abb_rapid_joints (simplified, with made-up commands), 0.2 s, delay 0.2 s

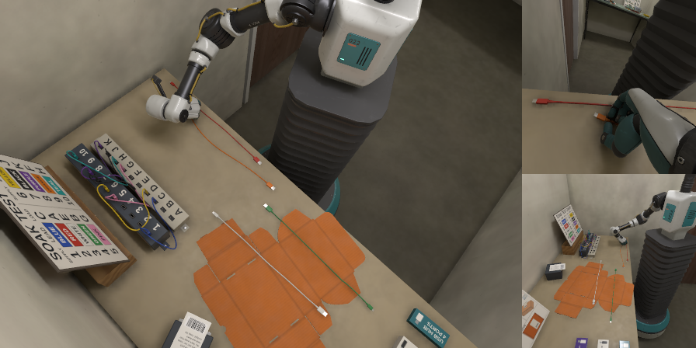R joints -16 48 85 64 -109 -128, 121 -502 816, -25 -21 -95, -66 76 0, 3, tips 18 34 106, 18 60 108, 6 44 74, -10 40 66, -21 39 60. Torso joints 458. Base. Camera 827 -108 2041, -41 -3 -91, -31 94 11
MoveAbsJ [-15.7,48.0,85.4,64.0,-109.5,-127.9], v10, fine, tool0;
g_MoveTo 2.9;
Set_thumb [17.6,34.1,106.1];
Set_index [18.2,60.3,107.8];
Set_middle [6.5,43.6,74.0];
Set_ring [-9.8,40.1,66.1];
Set_little [-21.4,38.7,59.5];
Set_torso [457.8];
Set_base [0.0,0.0,0.0];

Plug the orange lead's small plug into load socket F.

MoveAbsJ [-15.3,47.2,84.5,63.0,-109.4,-128.6], v20, fine, tool0;
g_MoveTo 0.0;
Set_thumb [16.9,38.0,106.8];
Set_index [18.3,56.1,108.4];
Set_middle [6.4,43.0,73.5];
Set_ring [-9.9,40.2,65.9];
Set_little [-20.8,38.8,59.3];
